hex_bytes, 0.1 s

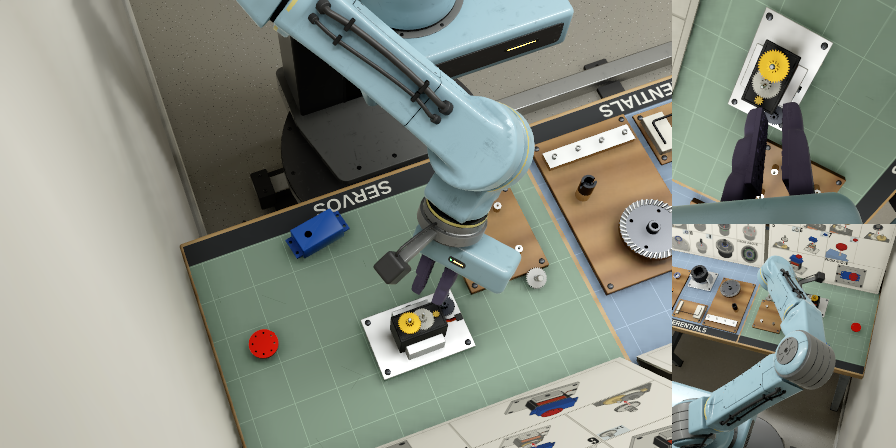R 65 879 329, -23 90 -37, -85 0 53, 13. Camera 965, -3 91 42, 100 4 0

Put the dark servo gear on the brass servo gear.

7A67E180C84678576CD13
